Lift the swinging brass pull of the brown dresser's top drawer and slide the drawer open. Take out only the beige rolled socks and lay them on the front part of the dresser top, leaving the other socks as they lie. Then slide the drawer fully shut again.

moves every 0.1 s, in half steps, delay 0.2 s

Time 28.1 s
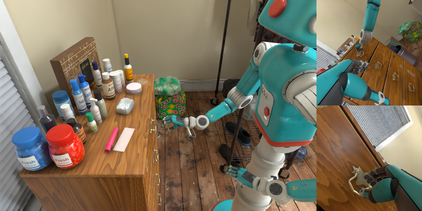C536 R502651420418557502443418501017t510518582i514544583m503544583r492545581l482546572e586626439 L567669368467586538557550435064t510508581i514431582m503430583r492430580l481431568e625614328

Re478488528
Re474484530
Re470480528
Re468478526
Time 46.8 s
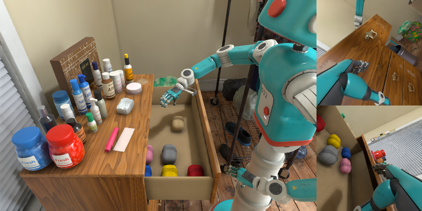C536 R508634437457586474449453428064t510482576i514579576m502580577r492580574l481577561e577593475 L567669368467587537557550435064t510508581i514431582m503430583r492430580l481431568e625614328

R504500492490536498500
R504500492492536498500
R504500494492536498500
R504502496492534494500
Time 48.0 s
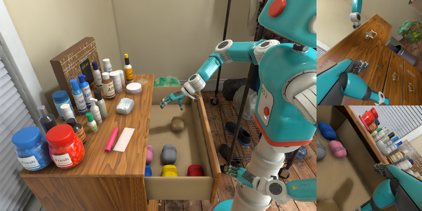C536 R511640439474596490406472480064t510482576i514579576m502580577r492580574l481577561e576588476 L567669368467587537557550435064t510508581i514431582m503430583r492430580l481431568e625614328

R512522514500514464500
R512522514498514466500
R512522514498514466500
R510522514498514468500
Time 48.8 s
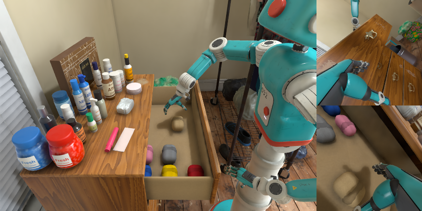C536 R516650446522597487403522500064t510482576i514579576m502580577r492580574l481577561e567584472 L567669368467587537557550435064t510508581i514431582m503430583r492430580l481431568e625614328

hold
R502498498
hold
R502504498
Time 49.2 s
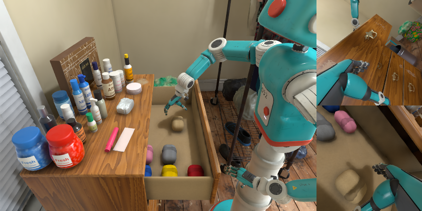C536 R517651446525596487403525501064t510482576i514579576m502580577r492580574l481577561e566584471 L567669368467587537557550435064t510508581i514431582m503430583r492430580l481431568e625614328

R504518498502502500500
R504532496504504502500
R506544496504504502500
R506548496
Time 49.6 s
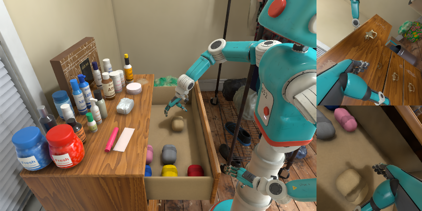C536 R517655446524596488403525503064t510482576i514579576m502580577r492580574l481577561e566586470 L567669368467587537557550435064t510508581i514431582m503430583r492430580l481431568e625614328

R504542498502500500500e486520480
R504534498e488516482
R504526498e496514488
R504518500e496512490
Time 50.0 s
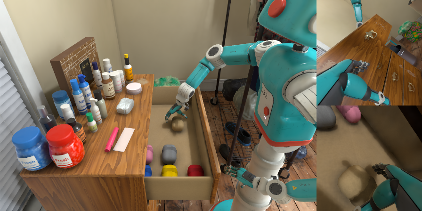C536 R517663446524596489403524504064t510482576i514579576m502580577r492580574l481577561e564590467 L567669368467587537557550435064t510508581i514431582m503430583r492430580l481431568e625614328

hold
hold
hold
hold
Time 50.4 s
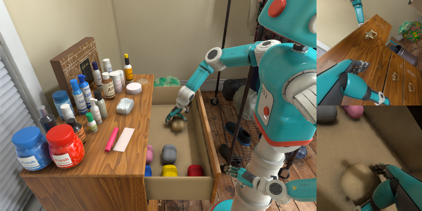C536 R518667446524596489403524504064t510482576i514579576m502580577r492580574l481577561e563593465 L567669368467587537557550435064t510508581i514431582m503430583r492430580l481431568e625614328

R502498498
hold
R502498498
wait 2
Rt500504503i500494505m501492505r500492505l500493506
Rt500512506i500490506m501488506r500488506l500490508
Ri500487506m500488505r500488505l500491507
Rt501498499i500485503m500488502r500488502l501489506
Rt500495496m500489500r500487500l501500500
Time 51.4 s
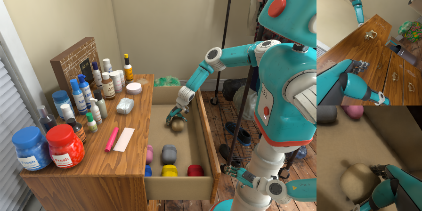C536 R518667446524596489403524504064t509485578i514575580m503574581r492574578l481572566e563592465 L567669368467587537557550435064t510508581i514431582m503430583r492430580l481431568e625614328

Ri500488500m500488500r500488500l500503498
Ri500502500m500488500r500488500
Rt500504502i500499500m500501500r500499500l500499500
Rt500520507i500491500m500499500r500499500l500498501
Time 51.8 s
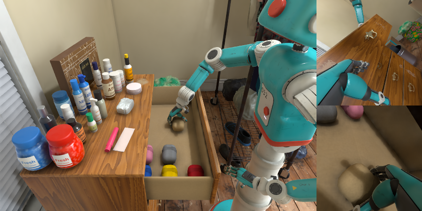C536 R518667446524596489403524504064t510482576i514558583m503558583r492557580l482567568e563593465 L567669368467587537557550435064t510508581i514431582m503430583r492430580l481431568e625614328

Rt501535507i500481498m500494499r500497500l500497501
R502496498t501540503i500478497m500488498r500494500l500497501
R502486498i499477496m500487497r501492499l500497501
R500470498t500537498i499473494m501483496r501491499l500497501
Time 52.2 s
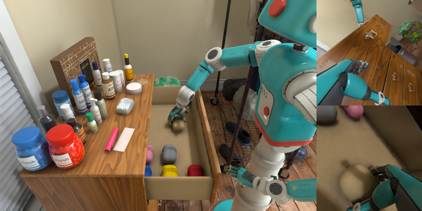C536 R518666446524597489403524504060t511489580i514558583m503559583r492558580l482564570e563592465 L567669368467586537557550435064t510508581i514431582m503430583r492430580l481431568e625614328

R500448494500500502500t498534497i500473493m501483496r501491499
R498426488m501485497r500491499l499498501
R494408482500502504500i500477494r500491499
R490400474500502504500
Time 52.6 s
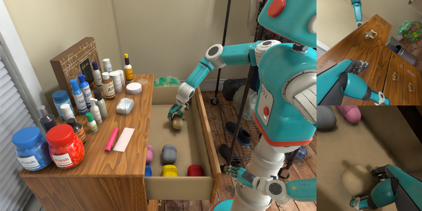C536 R517658445523597489403524504045t510499582i514554583m503554583r492554580l483557572e565587469 L567669368467587537557550435064t510508581i514431582m503430583r492430580l481431568e625614328

R490400464500502504500r500491499
R492404456502502506500e490460498
R492406448502502508500e482460490
R494412448500502508500t502529497i498481494m500490497r500491498
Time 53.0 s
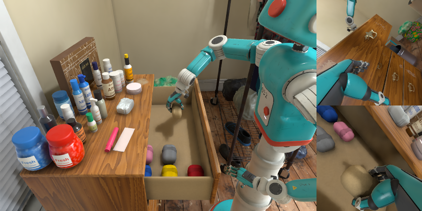C536 R515637439520597489402521506041t509500582i515551583m503552583r492551580l482557573e565578471 L567669368467587537557550435064t510508581i514431582m503430583r492430580l481431568e625614328

R496430456500502506500
R498454470500502504500
R500478486t501528497m500491497r501494499
R502492496
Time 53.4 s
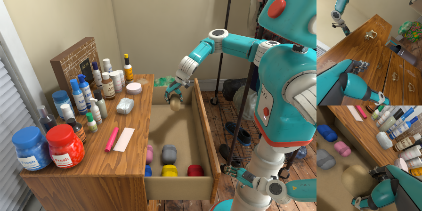C536 R513621429515598490401516507041t510500582i513550583m503551583r491550580l482557573e563573470 L567669368467587538557550435064t510508581i514431582m503430583r492430580l481431568e625614328

hold
hold
hold
hold
R502500500
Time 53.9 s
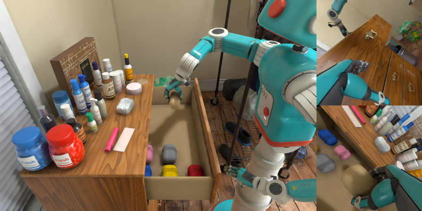C536 R513619428514598489401515507040t511500582i513550583m503551583r492550580l482557573e562572469 L567669368467587537557550435064t510508581i514431582m503430583r492430580l481431568e625614328

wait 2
R496492488500500502500 L498494500504500504500
R486482476 L494488500508500508500
R474470460500500502500 L490482502514498514500
R464462448500500504500 L484476502518498518500
R452464444t500529497i501482495m500492498r500495499 L482472502522498520500
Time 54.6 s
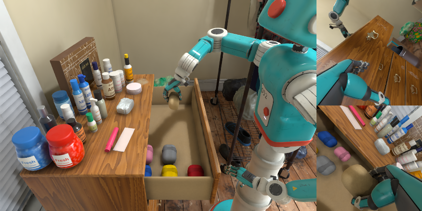C536 R511617425514598489401514507040t511500582i513550583m503551583r492550580l482557573e560572467 L566667368464584540556554437064t510508581i514431582m503430583r492430580l481431568e625615329

R442474450500500504500 L482472502522498520500
R432488461 L486478502516498516500
R426502471 L492486502510498510500
R428510477498500504500 L498494502
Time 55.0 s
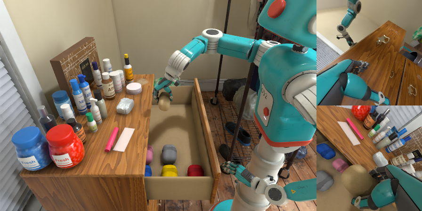C536 R500610415511599490401512507041t511500582i514551583m503551583r492551580l482557573e551569456 L562662369453572551548570447064t510508581i514431582m503430583r492430580l481431568e625617333

R436516485
R452520492
R468524498 L502498500
R484522500
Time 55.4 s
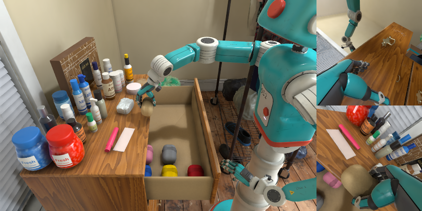C536 R482613409510599489401511507041t510500582i514551583m503551583r492551580l482557573e544574436 L560660369449567554546574451064t510508581i514431582m503430583r492430580l481431568e625618335

R494518502
R500512504
R504508502
hold
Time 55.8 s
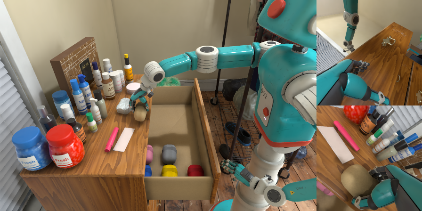C536 R478617408509599489401510507041t510500582i515551583m503551583r492551580l482557573e544577429 L560660369449567554546574451064t510508581i514431582m503430583r492430580l481431568e625618334

hold
Rt500530496i499483495m500493498r501494499
hold
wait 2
Rt500515500i499491498m500496499r500497500
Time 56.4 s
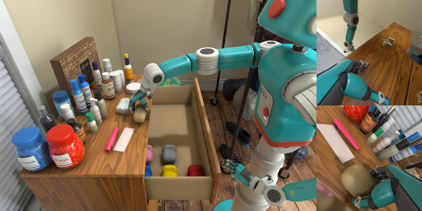C536 R478618409509599489401510507040t510501582i514551583m503552583r492551581l482557573e544577428 L560660369449567554546574451064t510508581i514431582m503430583r492430580l481431568e625618334

Rt500499500i500499500m500499500r500499500
Rt500498500i500502500m500502500r500502500l500502499
Rt499496500i501503500m500504500r500504500l500504499
Rt499493500i500513500m500512500r500511500l500507497
Rt499484494i500526493m500524494r500526494l499518490
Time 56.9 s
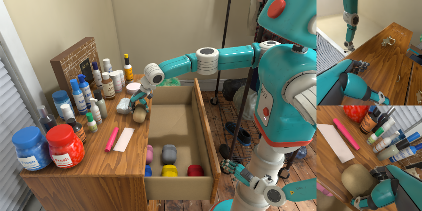C536 R478618409509599489401510507045t511499582i514554583m502554583r492553581l482557573e544577428 L560660369449567554546574451064t510508581i514431582m503430583r492430580l481431568e625618334

Rt499482490i500529486m500529487r500531487l498522484
Rt499485490i500519489m500521489
Rt499492493i500508493
Ri500502497m500503497
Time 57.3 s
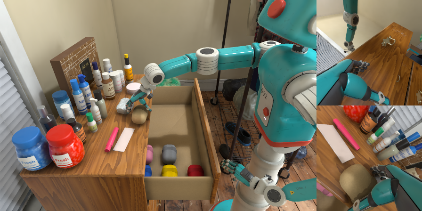C536 R478618409509599489401510507064t509480575i514583574m502582575r492583573l481576562e544577428 L560660369449567554546574451064t510508581i514431582m503430583r492430580l481431568e625618334

R504498502502500502500t501504503i500487508m500488508r500488508l501495504 L498500502
R506498502502500508500t501511507i500489508 L492500502
R508498502502500514500t501510507i500489508m500489508r500488508l501496504 L480500502500498500500
R508500504502500522500t501508505i500495503r500495503l500497502e502490542 L466498504500494500500
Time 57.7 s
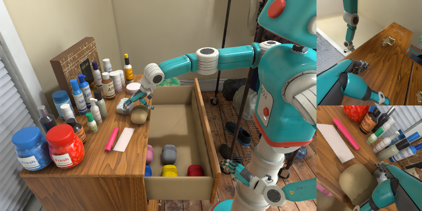C536 R478618409509599490401510507064t509476571i514584573m502585573r492585571l481579559e544577428 L560660369449567554546574451064t510508581i514431582m503430583r492430580l481431568e625618334

R506500502502500524500 L450498504500490500500
R502500500502500518500t500501501i500495502m500497500r500493502l500496503 L438498505500488500500
R494500500502500510500t500509503i500491503m500494501r500499500l500499500 L422500507500486500500
R488500500t501525504i499483503m500490501r500501500 L408500507500482500500r498497500
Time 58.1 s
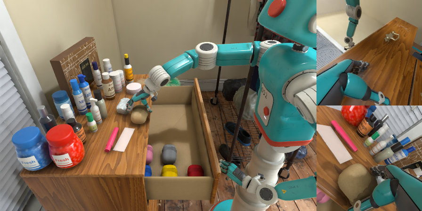C536 R478618409495600492400495507064t510487579i514573580m502574581r492574578l482572565e544576437 L553660370447567552548574453064t510508581i514431582m503430583r494431580l483431568e620620335

R490498500t500497499i500504499m500502500 L400500509500480500500r496497500l498499500
R494496502t500493498i500509497 L400498509500478500500r496496499
R502490502t500491497i500509497l499501499 L402498509500476500500r495496499
R508478502i500502498 L404498509500476500500r494495499
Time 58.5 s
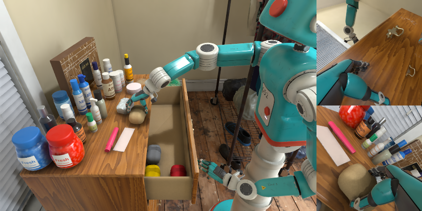C536 R476618409490599493401491507061t510496582i514566583m502567582r492573579l482570567e544576435 L534660371441567545553574459064t510508581i514431582m503430583r495432581l482431568e608625339

R514468500t500499500i500501499 L408498509500476500500
R518458500t500501500l500501499 L416498507500478500500r495494499
R530454500i500501499 L430498505500482500500r495493498
R544454498 L446498502500486500500r494493498
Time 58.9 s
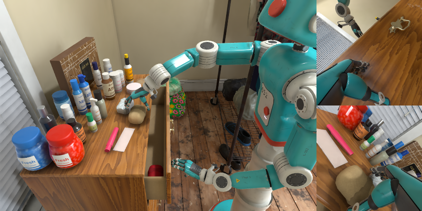C536 R477614409490599493401491507064t510487579i514572581m502573581r492573579l482569567e544574437 L513660373434567535559575469064t510508581i514431582m503430583r494433581l481431567e593628347

R560464497l500501499 L460496502500490500500r494493498
R574476499 L472496502500492500500
R582486497500500500500e522476546 L480498502500494500500r495493498
R586492497 L486498500500496500500r496492497
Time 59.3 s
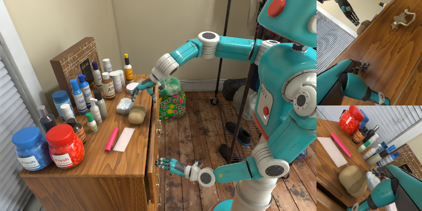C536 R485605409490599493401491508064t510489579i514570582m502573581r492573579l482568568e547568446 L500660374431567528562575475064t510508581i514431582m503430583r492432581l481431567e581626353

R584494497500500500500 L490498498
R580494495 L494498498500498500500r497492497
R568496495 L494496498
R548498498 L494498498r498492497
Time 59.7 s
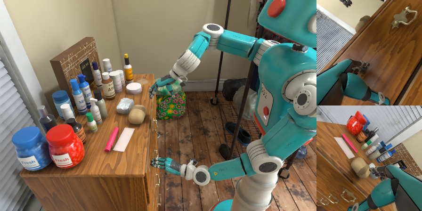C536 R503603409490599492401490508064t510489579i514571582m502573581r492573579l483568568e552564456 L497660375430567526562575476064t510508581i514431582m503430583r490431580l481431567e577625355

R528498498 L494498498502498500500r498491497e488496494
R512498498 L496498498e490496492
Ri500502499 L496498498r499490497
L496498498
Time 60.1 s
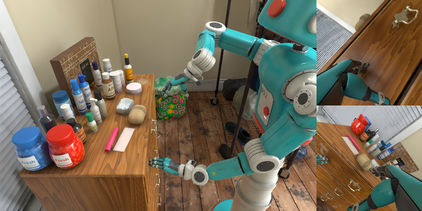C536 R514603408490599492401490508064t510489579i514571581m502573581r492573579l482569568e555563459 L495660375430566525563575478064t510508581i514431582m503430583r491431580l481431567e575624355

L496498500
L494498500
L494498500500500498500
Lr497489497
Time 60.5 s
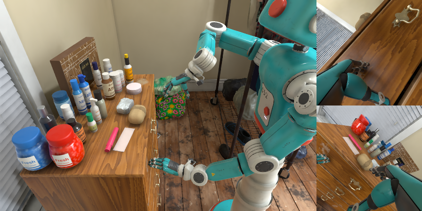C536 R514602408490599493401490508064t510489579i514571582m502573581r492573579l482569567e555563459 L495660375429566525563575478064t510508581i514431582m503430583r492431580l481431567e575624355

Lr497488496
Lr497487496
hold
L506500500r496486496
L522500498r496486495
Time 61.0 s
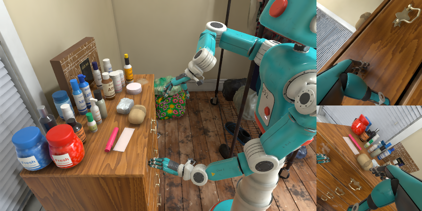C536 R514602408490599493401491508064t510489579i514571581m502573581r492573579l482569567e554563459 L495659374429566525563575478064t510508581i514431582m503430583r492432581l481431567e574624355

L546498494
L572498491r500497498
Ri500501499 L588496491r502507503
L590496491r503509504
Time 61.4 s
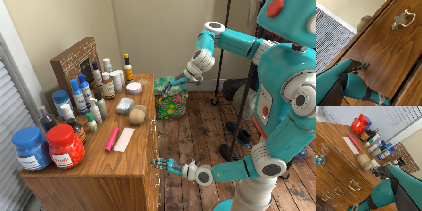C536 R513603408490599492401491508064t510489579i514572581m502573581r492573579l482569567e555563459 L501660374430567525563574478064t510508581i514431582m503430583r489419576l481431567e581626353

L576498491r502508503
L558500494
L536500496r500502500
L516500498r500501500
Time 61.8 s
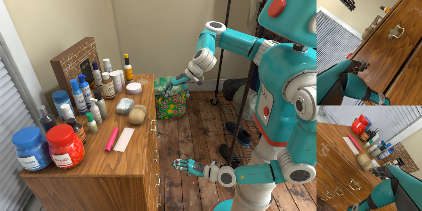C536 R514602408490599493401491508064t510489579i514570582m502573581r492573579l482569567e555563459 L518659372430567525563574478064t510508581i514431582m503430583r492428580l481431567e599628350

hold
hold
hold
hold
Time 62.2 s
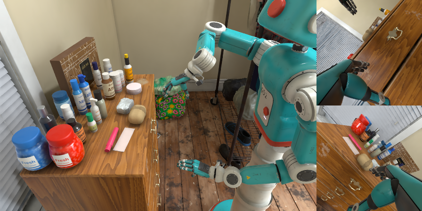C536 R514603408490599493401491508064t510489579i514571582m502573581r492573579l482569567e555563459 L521659371430567525563574478064t510508581i514431582m503430583r492430580l481431567e604628349

hold
hold
Ri500502499
hold
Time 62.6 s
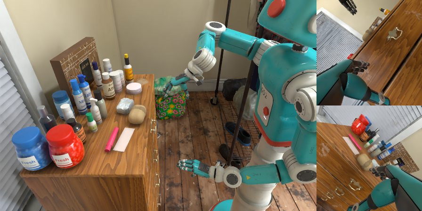C536 R514603408490599493401491508064t510489579i514571581m502573581r492573579l482569567e555563459 L521659371430567525563574478064t510508581i514431582m503430583r492430580l481431567e604628349

hold
hold
hold
hold
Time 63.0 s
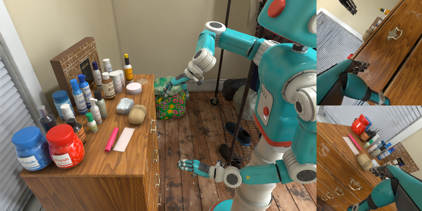C536 R514603408490599493401491508064t510489579i514571581m502573581r492573579l482569567e555563459 L521659371430567525563574478064t510508581i514431582m503430583r492430580l481431567e604628349

done
